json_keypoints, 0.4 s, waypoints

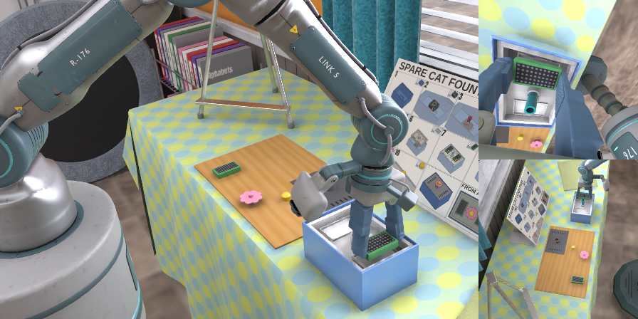R 531 -278 109, -14 2 -99, -99 3 14, 69. Camera 42 -838 726, 38 79 -49, 86 -49 -13
{"arm": {"points": [547.5, -279.8, 227.3, 574.5, -279.1, 102.3, 486.8, -276.1, 114.8]}}

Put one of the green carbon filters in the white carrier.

{"arm": {"points": [547.0, -278.5, 219.6, 572.7, -278.4, 94.9, 488.5, -275.4, 106.6]}}
